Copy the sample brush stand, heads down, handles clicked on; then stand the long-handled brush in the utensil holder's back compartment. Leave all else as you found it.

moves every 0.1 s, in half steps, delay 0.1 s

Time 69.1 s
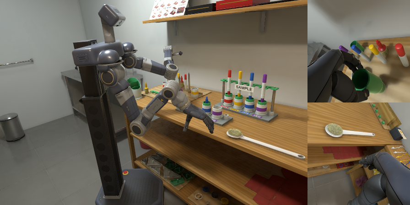C521 R539616459500600500600500491096t515488623i521606624m504606625r487607622l472604602e470620488 L536598692500600501482500402043t515483624i524425625m507426625r490457556l478459551e521577594

L566490418499522498500e493500439
L563490416499522498500e490498438
L560490413500522500500e487498441
L558490412500522500500
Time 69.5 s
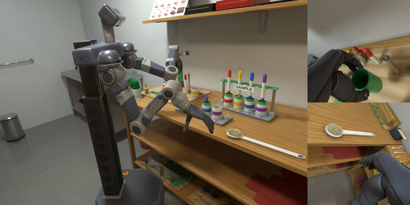C521 R539616459500600500600500491096t515488623i521606624m504606625r487607622l472604602e470620488 L550596673500600500466500406043t515483624i524425625m507426625r490457556l478459551e519577581

L555490411500522500500
L552490408498522501500
L548490407498522501500
L545490406499522498500e478498450
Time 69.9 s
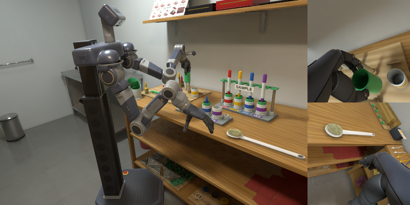C521 R539616459500600500600500491096t515488623i521606624m504606625r487607622l472604602e469620488 L562594653499600500451500413043t515483624i524425625m507426625r490457556l478459551e514578570

L542490402499522498500e476496451
L538488402500522500500e475498455
L533490401500522500500e474500460
L531490400498522501500e474498460
